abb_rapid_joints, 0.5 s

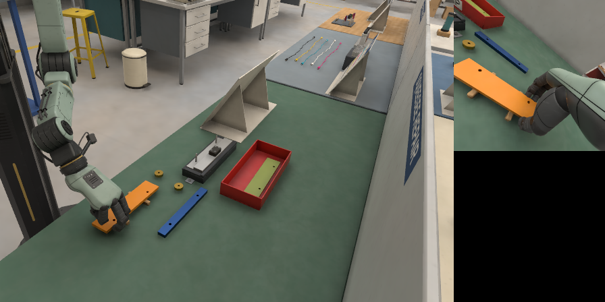R joints 95 8 83 27 -64 -49, 136 -518 31, 0 0 -100, 61 -79 0, 46, tips 19 23 148, 31 89 150, 8 89 149, -13 50 71. Torso joints 825. Base. Camera 118 -1179 712, 38 72 -57, 91 -41 10
MoveAbsJ [94.6,7.7,83.3,27.0,-64.4,-48.6], vmax, fine, tool0;
g_MoveTo 46.5;
Set_thumb [19.2,23.4,148.3];
Set_index [30.6,88.9,149.9];
Set_middle [7.7,89.2,149.4];
Set_ring [-13.4,49.5,70.7];
Set_torso [825.3];
Set_base [0.0,0.0,0.0];

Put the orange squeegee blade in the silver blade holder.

MoveAbsJ [92.6,6.5,97.3,24.2,-75.7,-40.4], vmax, fine, tool0;
g_MoveTo 31.9;
Set_thumb [21.5,51.9,141.0];
Set_index [29.1,73.1,146.8];
Set_middle [7.2,75.4,145.3];
Set_ring [-13.5,51.2,67.0];
Set_base [0.1,0.0,0.0];
